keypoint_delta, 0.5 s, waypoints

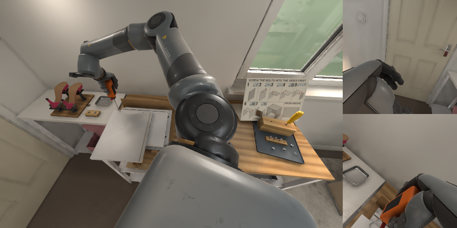R -360 440 569, -4 100 0, -1 0 100, 36, tips 18 21 124, 26 73 125, 6 73 124, -14 66 121. L -498 349 -26, -26 71 65, 93 0 37, 49, tips 17 -14 124, 27 -80 125, 6 -80 125, -16 -81 121. Base. Head -64 49. Camera 1486, 0 76 65, 100 0 0

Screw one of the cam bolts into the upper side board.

R504502501500499514500499485t506535488i498476492m499491497r500500500 L500500499504501502495501498t500500500i500501500m500499500r500500500 B500500500 E504500
